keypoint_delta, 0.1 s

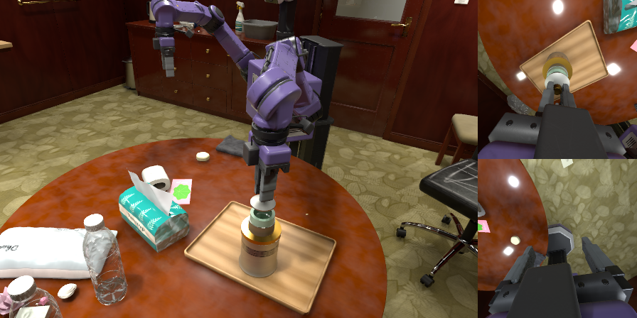R -258 342 1217, 0 100 0, -32 0 95, 94. L 66 393 527, 0 100 0, -32 0 95, 17. Base. Camera 614, 2 51 86, 100 -4 0

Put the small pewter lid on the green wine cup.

R500500500 L500506501506500484496500515 B500500500
